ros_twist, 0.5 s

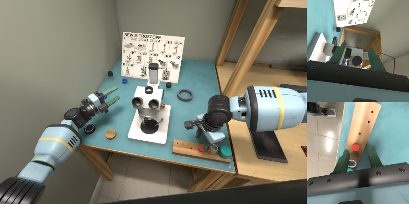R 400 -239 95, -1 2 -100, 97 23 0, 44. L 663 125 161, 64 -77 3, -3 2 100, 56. Base. Head -6 47. Camera 135 -8 647, 68 -7 -73, -10 -99 0

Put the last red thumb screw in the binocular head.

right_twist: {linear: {x: -0.012, y: -0.015, z: -0.027}, angular: {x: -0.02, y: -0.01, z: 0.00}}
right_gripper: {position: 0.044}
left_twist: {linear: {x: 0.000, y: 0.000, z: 0.000}, angular: {x: 0.00, y: 0.00, z: 0.00}}
left_gripper: {position: 0.056}
cmd_vel: {linear: {x: 0.000, y: 0.000}, angular: {z: 0.000}}
head: {pan: 0.00, tilt: 0.00}
